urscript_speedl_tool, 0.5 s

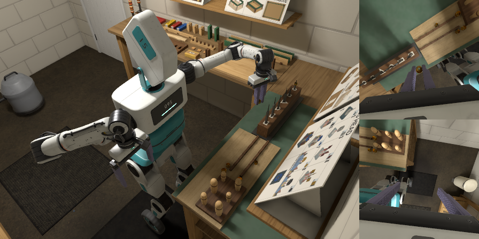R -243 837 583, 0 100 0, -65 0 -76, 128. L 303 951 1039, -1 100 -1, -89 -1 -45, 21. Base. Camera 1182, -7 71 70, 99 10 0

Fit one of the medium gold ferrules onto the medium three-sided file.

speedl(in_tool([0.000, 0.000, 0.000, 0.00, 0.00, 0.00]), a=5) # right
rq_move(0) # right
speedl(in_tool([-0.047, -0.265, -0.033, 0.00, 0.00, -0.15]), a=5) # left
rq_move(255) # left
set_base([0.000, 0.000, 0.000])
